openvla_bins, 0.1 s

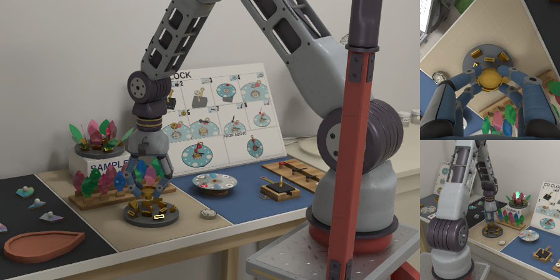R -145 116 1657, -3 95 30, -100 -6 6, 26, tips 19 -21 146, 18 21 146, -18 23 146, -18 -22 147. Base. Camera 1516, 4 -95 -30

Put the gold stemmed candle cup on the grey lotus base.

129 131 130 128 128 128 22 128 128 128 128 128 128 128 128 128 128 128 128 128 128 128
